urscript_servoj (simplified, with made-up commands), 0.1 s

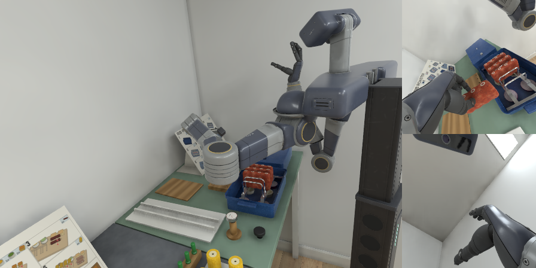R joints -35 18 25 133 -7 25 13, 340 -149 630, 66 14 74, -69 -26 67, 96, tips 15 -12 123, 21 106 124, 4 106 125, -13 107 122, -28 104 102. L joints 78 90 -85 100 123 -67 -53, 432 253 246, 2 -9 -100, -34 94 -9, 6, tips 16 -37 124, 15 -71 125, 6 -45 63, -10 -43 56, -22 -42 51. Torso joints 686. Base. Camera -269 899 694, 73 -60 -33, -66 -74 -13
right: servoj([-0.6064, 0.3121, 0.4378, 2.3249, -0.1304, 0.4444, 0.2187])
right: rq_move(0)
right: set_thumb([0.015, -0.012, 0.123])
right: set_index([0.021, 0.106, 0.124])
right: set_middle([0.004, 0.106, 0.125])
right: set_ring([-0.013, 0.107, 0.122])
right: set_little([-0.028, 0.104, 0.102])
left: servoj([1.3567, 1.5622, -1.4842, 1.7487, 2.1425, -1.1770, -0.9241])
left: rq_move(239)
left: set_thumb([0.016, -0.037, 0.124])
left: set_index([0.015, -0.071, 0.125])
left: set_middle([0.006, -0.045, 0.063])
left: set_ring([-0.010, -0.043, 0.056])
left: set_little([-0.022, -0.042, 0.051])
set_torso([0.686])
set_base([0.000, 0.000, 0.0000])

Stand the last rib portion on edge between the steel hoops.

right: servoj([-0.6085, 0.3140, 0.4357, 2.3191, -0.1327, 0.4460, 0.2155])
left: servoj([1.3543, 1.5608, -1.4846, 1.7401, 2.1439, -1.1797, -0.9292])
left: rq_move(255)
left: set_thumb([0.018, -0.058, 0.115])
left: set_index([0.018, -0.049, 0.119])
left: set_ring([-0.010, -0.044, 0.055])
set_base([-0.039, -0.032, 0.0015])
